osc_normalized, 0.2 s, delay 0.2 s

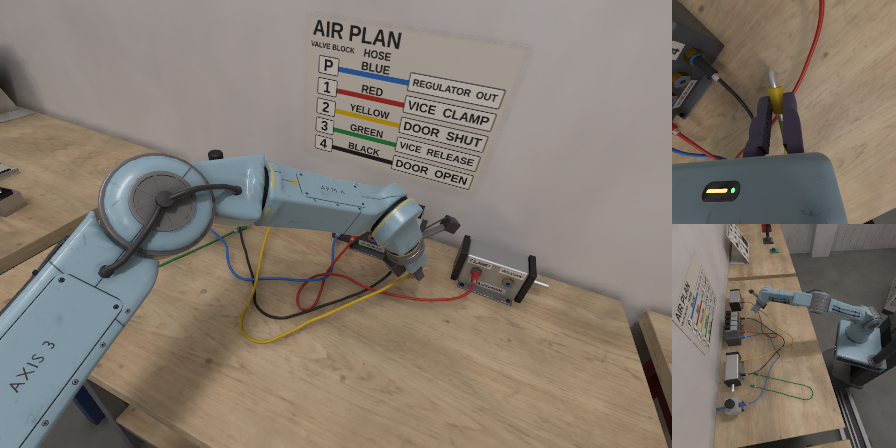R 789 67 100, 50 -14 -86, -16 -99 6, 13. Base. Camera 326 -166 571, 56 57 -60, 76 -65 8

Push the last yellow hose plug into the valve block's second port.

[-0.019, 0.166, 0.007, -0.009, 0.010, 0.215, 1.00, 0.000, 0.000, 0.000]
